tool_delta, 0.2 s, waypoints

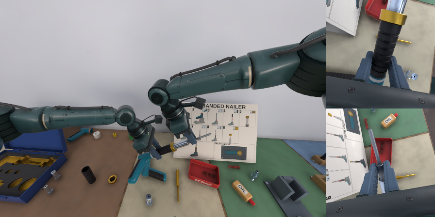R 107 292 286, 54 84 -4, -9 1 -100, 13. L -18 383 297, 52 85 -5, -10 0 -100, 29. Base. Camera 527, 0 50 87, 100 0 0

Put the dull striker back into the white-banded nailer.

R496500500500500500487 L501500499500500500472
